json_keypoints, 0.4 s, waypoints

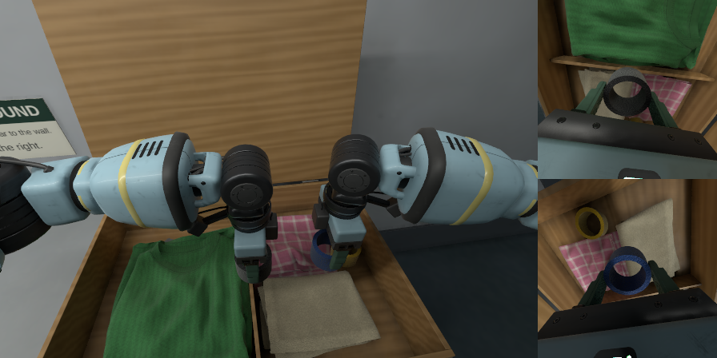R 448 -124 180, 3 0 -100, -100 -8 -3, 71. L 423 31 178, 3 0 -100, 100 6 3, 71. Base. Head 0 40. Camera 151 0 605, 77 0 -64, 0 -100 0
{"right": {"points": [444.3, -124.0, 300.1, 493.4, -120.4, 181.7, 403.2, -127.4, 178.6]}, "left": {"points": [418.7, 30.9, 298.1, 468.3, 33.2, 179.7, 377.1, 28.0, 176.7]}, "base": [0.0, 0.0, 0.000], "head": [0.001, 0.698]}

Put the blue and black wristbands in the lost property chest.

{"right": {"points": [576.2, -179.3, 288.6, 629.4, -171.1, 172.7, 542.8, -184.1, 165.3]}, "left": {"points": [507.3, -15.7, 283.9, 560.3, -12.5, 167.4, 471.7, -22.2, 161.1]}, "base": [0.0, 0.1, 0.000], "head": [0.001, 0.701]}
